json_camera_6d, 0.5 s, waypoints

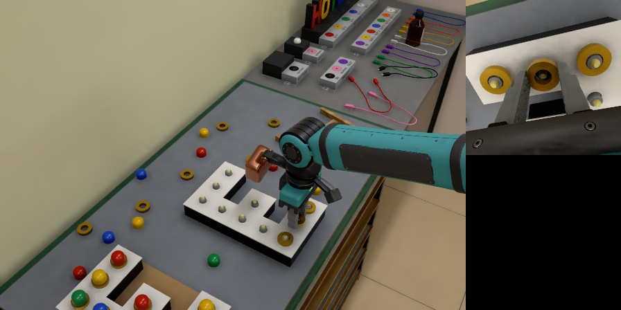R 148 143 1129, 1 75 66, -55 56 -62, 33. Camera 927, -2 -75 -66
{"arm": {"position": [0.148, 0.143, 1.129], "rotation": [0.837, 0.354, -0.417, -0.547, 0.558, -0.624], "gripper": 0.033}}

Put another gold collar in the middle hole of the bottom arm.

{"arm": {"position": [0.148, 0.150, 1.135], "rotation": [0.837, 0.355, -0.416, -0.547, 0.558, -0.624], "gripper": 0.023}}
